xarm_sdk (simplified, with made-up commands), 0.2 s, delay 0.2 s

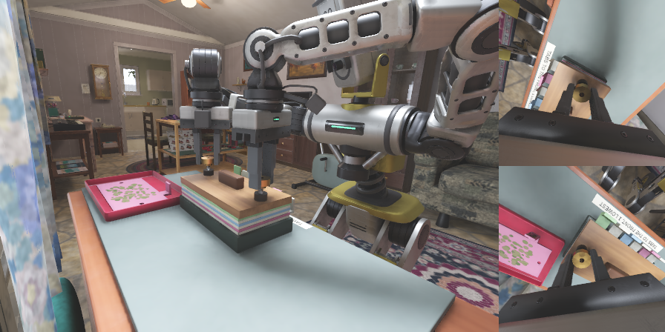R 467 -119 125, -1 0 -100, -73 68 1, 31. L 465 74 125, 0 0 -100, 96 27 0, 29. Base. Camera 745 400 255, -59 -77 -24, -79 61 2
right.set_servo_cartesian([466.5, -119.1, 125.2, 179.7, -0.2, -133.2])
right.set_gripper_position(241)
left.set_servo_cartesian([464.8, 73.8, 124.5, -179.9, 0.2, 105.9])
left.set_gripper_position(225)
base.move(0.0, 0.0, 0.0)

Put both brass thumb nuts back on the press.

right.set_servo_cartesian([466.6, -120.0, 116.9, 179.7, -0.3, -133.2])
right.set_gripper_position(0)
left.set_servo_cartesian([465.2, 73.8, 116.9, -179.9, 0.2, 105.9])
left.set_gripper_position(0)
